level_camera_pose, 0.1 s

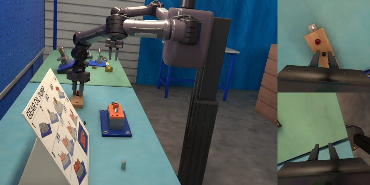R -133 340 1749, 0 100 0, 99 0 -14, 29. L -273 468 1348, 0 100 0, 95 0 -33, 26. Base. Camera 1343, 3 30 95, 99 -11 0
R467585687500600500599500486029 L432617587500600500595500467026 B500500500

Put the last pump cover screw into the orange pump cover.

L432617587500600500595500467000
